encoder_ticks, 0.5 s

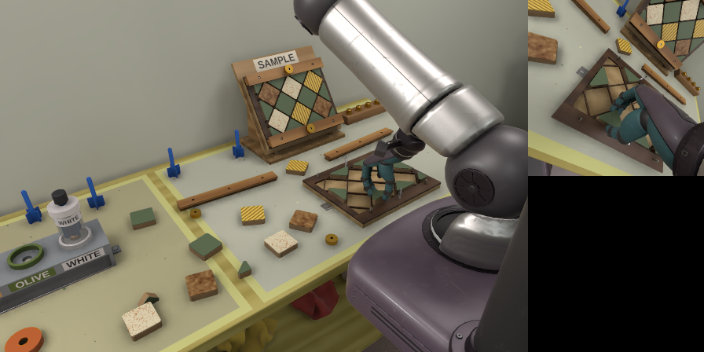R joints -4 62 -51 121 -65 -56 55, 399 -205 35, -14 0 -99, 99 -1 -14, 26, tips 15 24 124, 24 65 125, 6 66 125, -10 42 56, -22 42 51. Torso joints 724. Base. Camera -134 464 610, 72 -45 -53, -55 -83 -4
2006,2748,1463,3424,1303,1406,2672,26,15,24,124,24,65,125,6,66,125,-10,42,56,-22,42,51,724,0,0,2048

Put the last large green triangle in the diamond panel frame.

2038,2770,1483,3456,1407,1327,2567,11,16,36,121,23,60,124,6,61,123,-10,43,56,-21,42,51,724,0,0,2048
